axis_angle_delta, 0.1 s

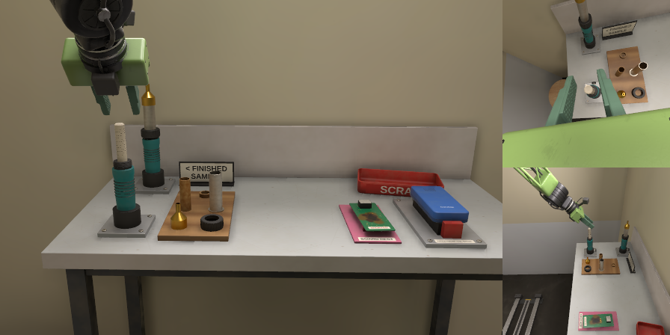R 926 77 204, 60 -32 -73, -47 -88 0, 36. Camera 179 312 340, 80 -52 -30, -55 -84 0

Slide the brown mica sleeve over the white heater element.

position: -0.1 -2.6 -0.6; rotation: 0.28 -0.83 -0.49 0.1
